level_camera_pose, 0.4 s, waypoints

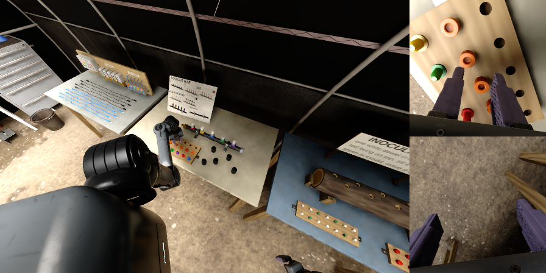R 342 794 -141, 0 100 0, -29 0 96, 94. L -194 822 531, 0 100 0, 90 0 44, 35. Base. Head 73 55. Camera 1720, 0 82 58, 100 0 0
R586699215500600500471500596094 L452705383500600500590500544035 B500500500 E500500

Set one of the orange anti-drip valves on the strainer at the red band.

L447707383500600500585500553035
